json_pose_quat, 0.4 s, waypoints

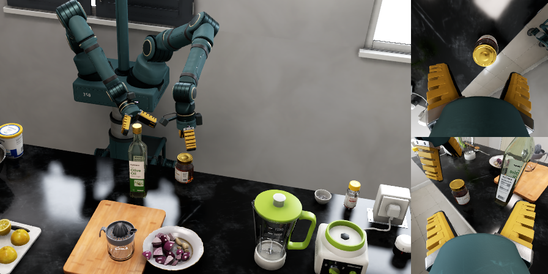R 550 252 161, 61 68 -40, 77 -64 9, 87. L 593 440 163, 11 11 -99, -89 -43 -15, 81. Camera 2154 765 1245, -82 -14 -55, -20 98 5
{"right": {"position": [0.550, 0.252, 0.161], "rotation": [0.197, -0.745, -0.379, -0.513], "gripper": 0.087}, "left": {"position": [0.593, 0.440, 0.163], "rotation": [0.078, -0.845, 0.529, -0.017], "gripper": 0.081}}

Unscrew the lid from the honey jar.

{"right": {"position": [0.549, 0.297, 0.128], "rotation": [0.233, -0.717, -0.347, -0.558]}, "left": {"position": [0.594, 0.438, 0.160], "rotation": [0.049, -0.672, 0.739, 0.004], "gripper": 0.080}}
